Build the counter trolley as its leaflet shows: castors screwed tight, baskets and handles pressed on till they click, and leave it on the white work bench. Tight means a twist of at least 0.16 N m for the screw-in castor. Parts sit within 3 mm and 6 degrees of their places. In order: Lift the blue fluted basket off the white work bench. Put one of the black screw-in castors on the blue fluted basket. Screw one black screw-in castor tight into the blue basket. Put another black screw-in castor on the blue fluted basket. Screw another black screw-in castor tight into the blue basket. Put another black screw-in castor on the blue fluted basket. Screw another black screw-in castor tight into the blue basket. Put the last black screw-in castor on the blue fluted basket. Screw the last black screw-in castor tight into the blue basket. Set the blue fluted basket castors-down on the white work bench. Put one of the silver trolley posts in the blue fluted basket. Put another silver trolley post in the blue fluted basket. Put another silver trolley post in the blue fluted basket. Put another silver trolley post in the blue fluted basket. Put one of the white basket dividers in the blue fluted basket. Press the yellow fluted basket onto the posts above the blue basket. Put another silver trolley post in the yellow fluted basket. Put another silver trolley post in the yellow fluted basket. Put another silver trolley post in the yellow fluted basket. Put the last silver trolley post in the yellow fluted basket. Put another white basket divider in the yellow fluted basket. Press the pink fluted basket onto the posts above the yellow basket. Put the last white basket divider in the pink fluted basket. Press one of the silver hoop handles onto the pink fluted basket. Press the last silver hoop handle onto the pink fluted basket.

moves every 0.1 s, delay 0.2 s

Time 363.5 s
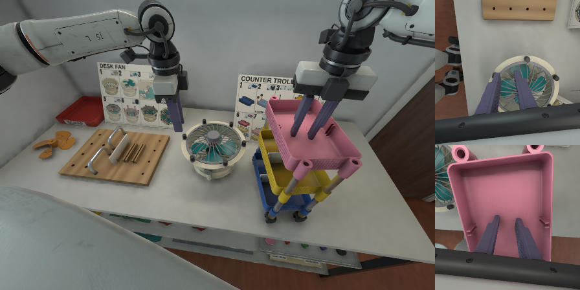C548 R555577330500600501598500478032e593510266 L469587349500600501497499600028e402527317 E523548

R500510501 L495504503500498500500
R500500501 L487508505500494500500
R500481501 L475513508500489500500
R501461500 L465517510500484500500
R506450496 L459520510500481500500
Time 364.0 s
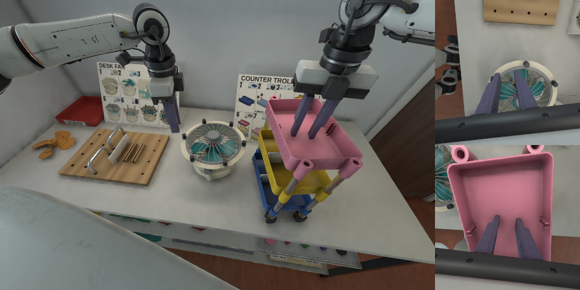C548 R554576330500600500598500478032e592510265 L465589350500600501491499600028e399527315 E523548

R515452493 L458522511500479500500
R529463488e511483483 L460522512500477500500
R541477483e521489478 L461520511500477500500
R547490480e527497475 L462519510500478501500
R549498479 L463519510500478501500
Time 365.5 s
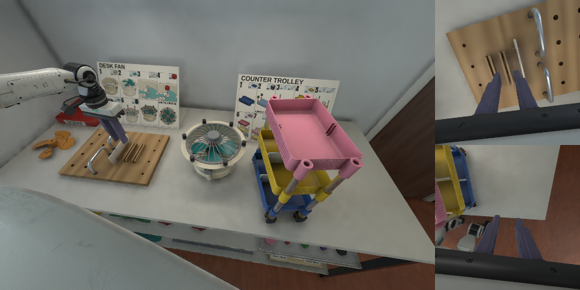C548 R618562303500600501598500478032e620509231 L399623367500600500403500522028e380537297 E523548

R531509486 L492504503
R519505492
R509502497 L500500500500500501500
hold
L500500500
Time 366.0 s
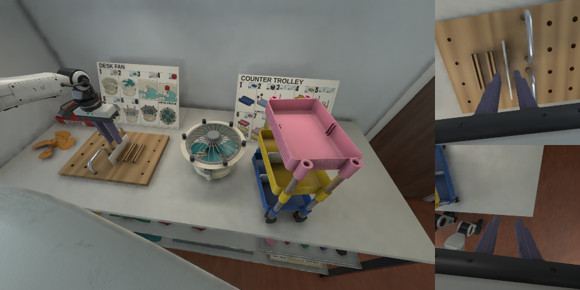C548 R635566296500600501598500478032e624513223 L392627369500600500401500513028e380538298 E523548

hold
hold
hold
R499500501
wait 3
L500505500
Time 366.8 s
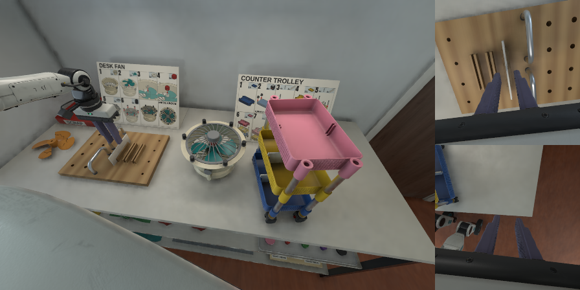C548 R635566296500600500598500478032e625513223 L392626369500600500401500513028e381538298 E523548

L500511500
L500519500
L500524500
L500520500
L500513500
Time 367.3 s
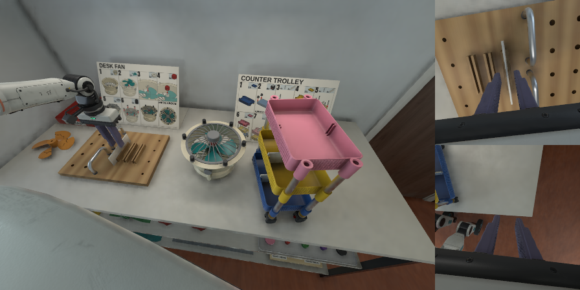C548 R635566296500600500598500478032e625513223 L392633369500600500401500513028e381539299 E523548

L501507500
L500502500
hold
hold
hold
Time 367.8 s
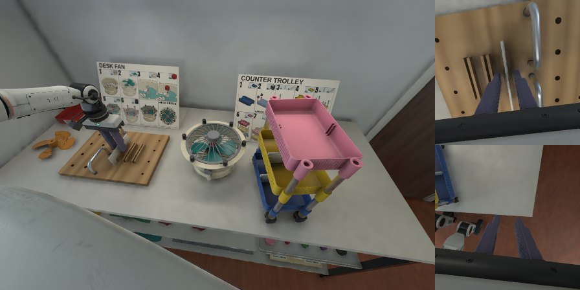C548 R635566296500600500598500478032e625513223 L392638369500600500401499513028e383541301 E523548

hold
L500500500500500500472
hold
hold
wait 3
L500496500
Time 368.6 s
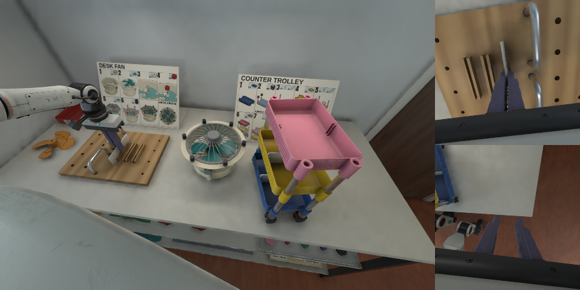C548 R635566296500600500598500478032e625513223 L392638369500600500401500513003e383541301 E523548

L500489500
L501478500
L502465499500501500500
L510458498500503500500
L524460494499506500500
L535464491499508500500
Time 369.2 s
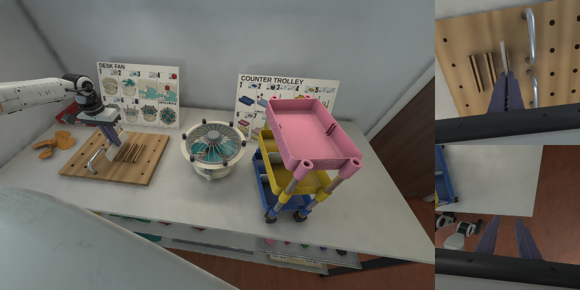C548 R635566296500600500598500478032e625513223 L393628369500600501401499514003e380539298 E523548

L540468490499509500500
L541471490499510500500
L543473490499511499500
L544474489499511499500
L545474489500511500500e510491511
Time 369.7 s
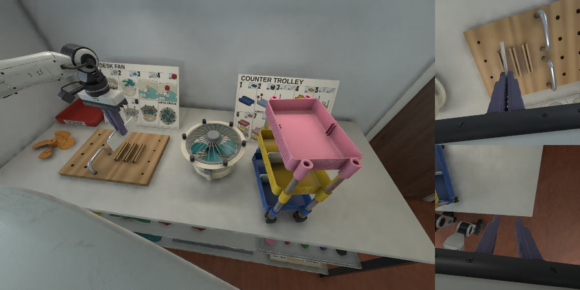C548 R635566296500600500598500478032e625513223 L411608365499600501404499529003e379536297 E523548

L545475489500511500500e512489513
L545476489499511499500
L545477489499512499500
L545477489500512500500
L545477489500512500500
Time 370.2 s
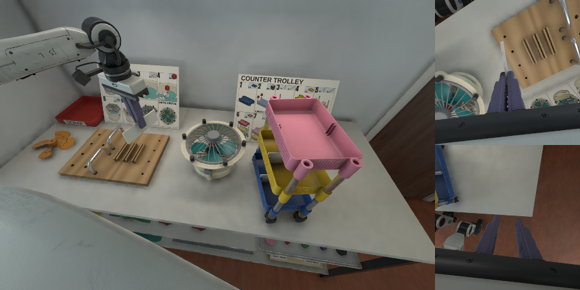C548 R635566296500600500598500478032e625513223 L436594359500600500412500548003e385531303 E523548

L545477489499512500500
L546477489499512500500
L546478489500513499500
L546478488500513499500e531485516
L546478489500512499500e534484515
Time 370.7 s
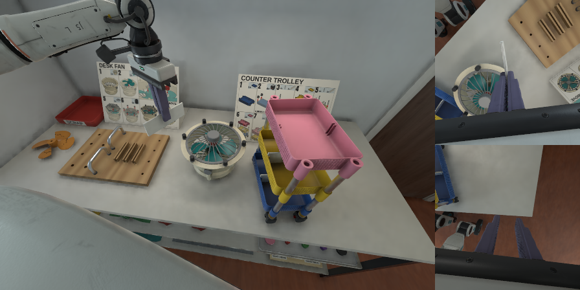C548 R635566296500600500598500478032e625513223 L461581353499600500426499567003e398526314 E523548

L546478489500512500500e536485513
L546479488500513500500e538485511
L547479489500513500500
L547479489500512499500
L546481488500512499500
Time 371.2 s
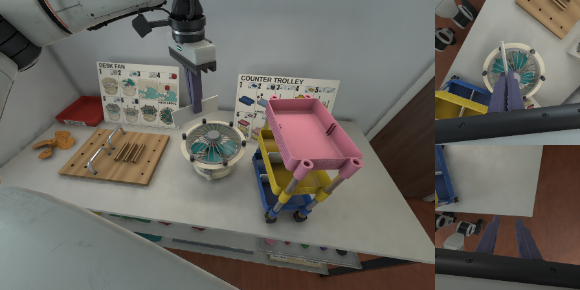C548 R635566296500600500598500478032e625513223 L487569346499600500445500583003e418517322 E523548

L547481488500512499500
L548481488500511500500e545479495
L548482489500511500500e545478491
L548483489501511499500
L548486488501511499500
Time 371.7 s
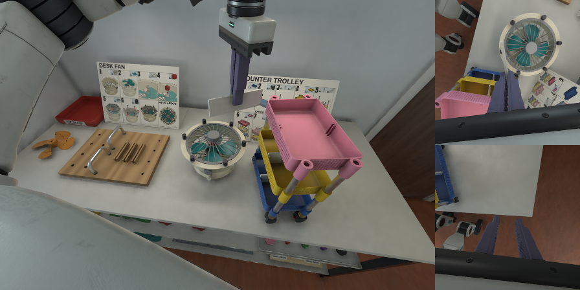C548 R635566296500600500598500478032e625513223 L513558340499600499465500594003e443509323 E523548

L549488488500510499500
L550490488500509499500
L548497489501509500500
L543507490501509500500
L532515492501507499500
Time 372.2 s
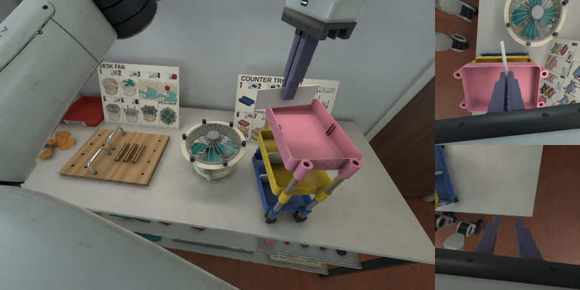C548 R635567296500600500598500478032e625513223 L540551333500600499485501599003e471504315 E523548

L516517497501504499500
L505512500
hold
hold
R500500500 L500500500
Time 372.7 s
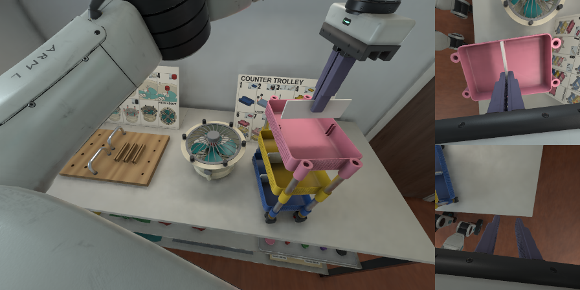C548 R635567296500600500598500478032e625513223 L554557330500600500495500600003e485508308 E523548

hold
L500503500
L501507500500501500500
L501510500
L500512500
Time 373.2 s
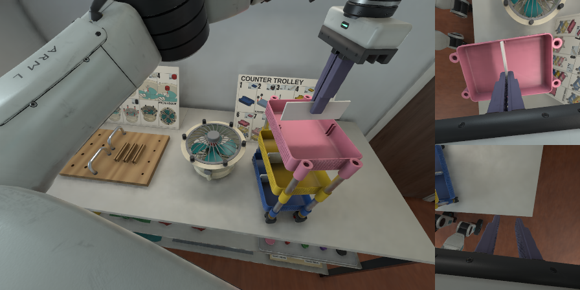C548 R635567296500600500598500478032e625513223 L554558330500600500495500600003e485508309 E523548

L499514500
L500515500
L500515500
L500515500
L500514500
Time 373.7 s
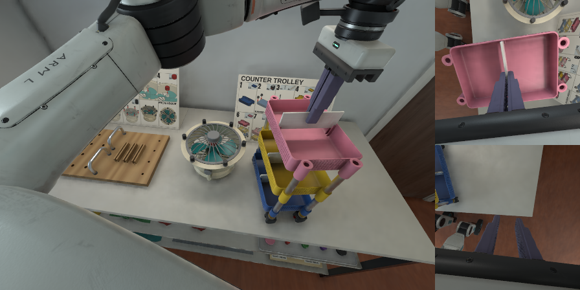C548 R635567296500600500598500478032e625513223 L555565330500600500496500600003e483511311 E523548

L500511500
L500508500
hold
hold
hold
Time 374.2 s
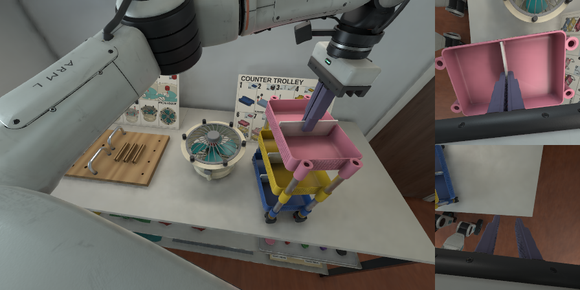C548 R635567296500600500598500478032e625513223 L555571330500600500496500600003e482515313 E523548

L500501500499500500533
hold
hold
L500501500
hold
hold
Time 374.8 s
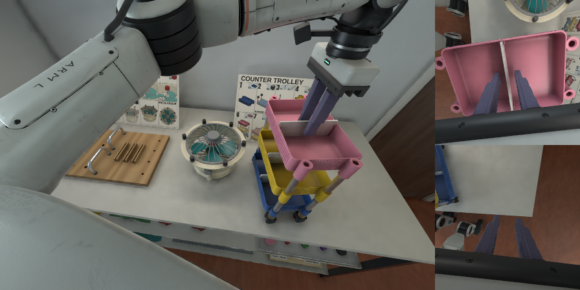C548 R635567296500600500598500478032e625513223 L554571330500600499496501600036e482515313 E523548

L500496500
L500489500
L500477500
L498464500500499500500
L485466502500497501500
